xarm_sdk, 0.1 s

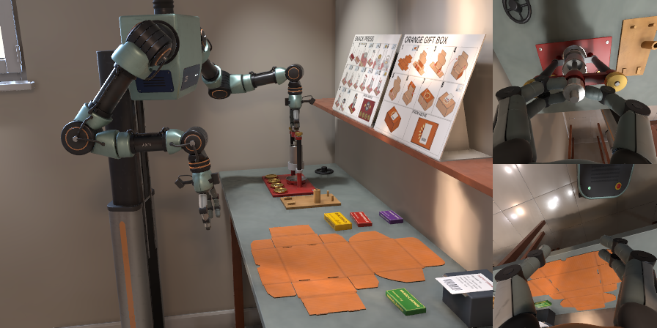R 216 -248 128, 14 0 -99, 0 100 0, 74, tips 0 -46 145, 12 45 147, -12 45 147. L 438 490 245, 0 0 -100, 11 -99 0, 22, tips 0 20 128, 12 -18 130, -12 -19 130. Base. Camera 513 -1608 645, -13 96 -25, 99 13 -4
right.set_servo_cartesian([216.3, -248.3, 127.6, 179.9, 7.9, 179.9])
right.set_gripper_position(498)
right.move_thumb(0.0, -46.1, 145.2)
right.move_index(11.5, 45.0, 146.7)
right.move_middle(-11.5, 44.9, 146.7)
left.set_servo_cartesian([438.0, 490.2, 244.8, 180.0, 0.1, 6.2])
left.set_gripper_position(148)
left.move_thumb(0.0, 20.3, 128.5)
left.move_index(11.5, -18.5, 129.9)
left.move_middle(-11.5, -19.0, 130.2)
base.move(0.0, 0.0, 0.0)

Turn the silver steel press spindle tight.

right.set_servo_cartesian([216.0, -248.4, 127.6, 179.9, 8.0, 179.9])
right.set_gripper_position(501)
right.move_thumb(0.0, -46.3, 145.2)
right.move_index(11.5, 45.3, 146.8)
right.move_middle(-11.5, 45.2, 146.7)
left.set_servo_cartesian([437.3, 489.9, 245.4, 179.9, 0.2, -21.3])
left.set_gripper_position(47)
left.move_thumb(0.0, 11.5, 124.4)
left.move_index(11.5, -12.2, 126.7)
left.move_middle(-11.5, -11.0, 127.2)
